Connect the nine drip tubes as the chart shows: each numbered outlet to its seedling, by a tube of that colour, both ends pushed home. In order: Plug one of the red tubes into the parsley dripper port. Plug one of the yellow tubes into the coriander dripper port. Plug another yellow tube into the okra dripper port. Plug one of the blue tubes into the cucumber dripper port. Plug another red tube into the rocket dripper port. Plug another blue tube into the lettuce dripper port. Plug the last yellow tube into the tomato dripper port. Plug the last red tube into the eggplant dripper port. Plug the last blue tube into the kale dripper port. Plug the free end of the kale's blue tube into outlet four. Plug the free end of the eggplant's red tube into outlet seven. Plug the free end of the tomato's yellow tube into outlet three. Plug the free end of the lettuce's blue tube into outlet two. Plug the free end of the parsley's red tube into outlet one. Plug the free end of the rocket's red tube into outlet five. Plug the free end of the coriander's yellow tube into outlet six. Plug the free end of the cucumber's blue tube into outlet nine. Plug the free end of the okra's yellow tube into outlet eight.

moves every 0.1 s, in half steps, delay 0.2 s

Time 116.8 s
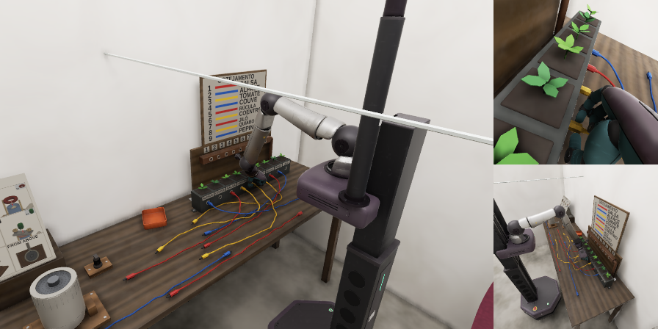C526 R514704602483596520576500565009t516530605i518564607m506544565r490542557l478541552e527575543

R526464476500518500500t501499501m500500505
R540462458502532502500m500501504r500500504l500500502
R551464443502546502500l500500502
R565476424500558500500r500500502
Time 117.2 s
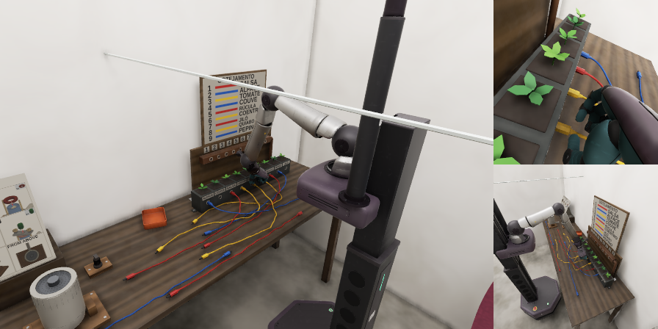C526 R517698599484596522581500558010t517529606i518565608m506543573r490541563l478540557e528568542

R572490413500564500500r500500502l500500502e503480494
R578504404500568500500e500492496
R577512400500568500500l501500501
R579516400500570500500
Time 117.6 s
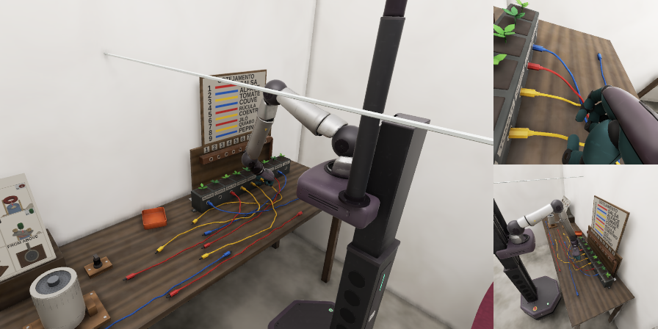C526 R529695585492596527597500526011t517529606i518565608m506544574r490540566l478539559e528564540

R581520400500570500500
R581522402500570500500
R579522400500570500500e514512519
R577522402500570500500e518514522
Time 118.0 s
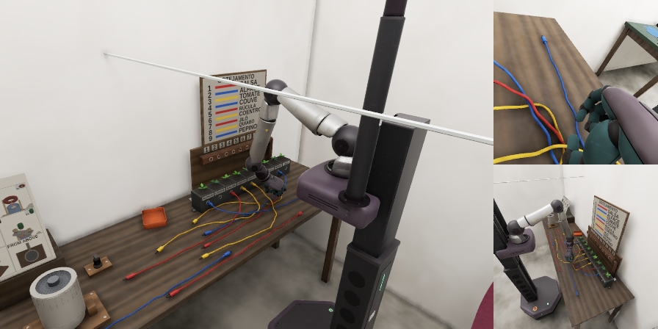C526 R543698568504596528599501485011t517529606i518565608m506544574r490540566l479539559e530564542

R576520405500568498500e525512528
R570518415500560498500e542514542
R559514426500552498500e548514546
R545510446500538500500e544512540
